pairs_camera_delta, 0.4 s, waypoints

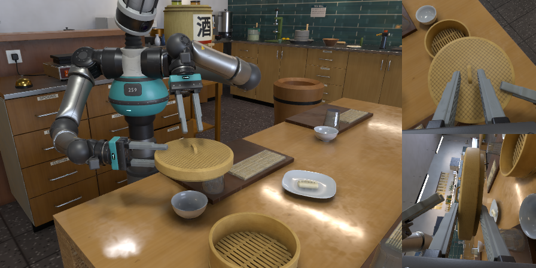R -97 55 804, 99 4 -13, 1 93 36, 35. L -22 -16 779, 16 96 -24, -97 10 -24, 28. Camera 538, -1 -93 -36

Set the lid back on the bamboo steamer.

R: position x=+0 y=-1 z=+0 rotation rx=-0.1 ry=+0.1 rz=-0.3 grip=-35 | L: position x=+1 y=+11 z=+1
